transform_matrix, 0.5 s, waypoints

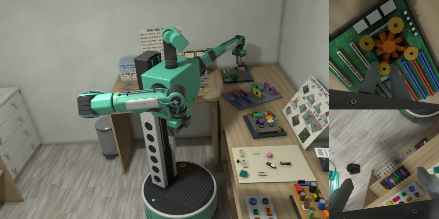R 382 -453 359, 0 0 -100, 0 100 0, 110. L 75 982 103, 0 0 -100, 98 -20 0, 22. Base. Camera 932 -1242 1085, -53 68 -51, 82 56 -11
right matrix: -1.000 0.001 -0.002 0.382 0.001 1.000 0.000 -0.453 0.002 0.000 -1.000 0.359; gripper: 0.110
left matrix: 0.201 0.980 -0.001 0.075 0.980 -0.201 -0.002 0.982 -0.002 0.000 -1.000 0.103; gripper: 0.022
base: 0.000 0.000 0.000

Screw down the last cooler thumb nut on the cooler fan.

right matrix: -1.000 0.001 -0.002 0.382 0.001 1.000 0.001 -0.453 0.002 0.001 -1.000 0.359
left matrix: -0.785 0.620 0.001 0.075 0.620 0.785 -0.003 0.982 -0.003 -0.002 -1.000 0.104; gripper: 0.037
